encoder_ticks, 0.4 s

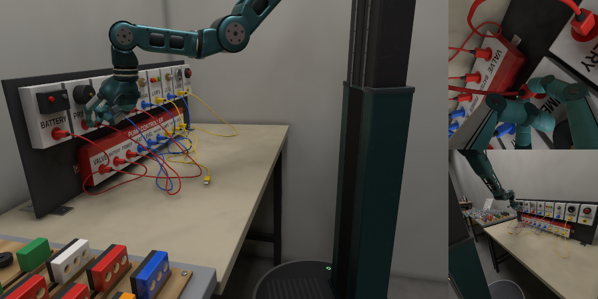R joints -21 39 59 -3 -95 37, 664 149 202, 68 -20 -70, 68 -19 71, 23, tips 0 27 114, 13 8 151, -14 8 151. Torso joints 816. Base. Camera 312 963 372, 3 -95 -30, -100 -1 -5
1811,2497,2724,2010,971,2465,23,0,27,114,13,8,151,-14,8,151,816,0,0,2048

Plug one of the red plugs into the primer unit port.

1817,2513,2692,2012,986,2460,8,0,27,113,-5,-3,139,5,-3,138,816,0,0,2048
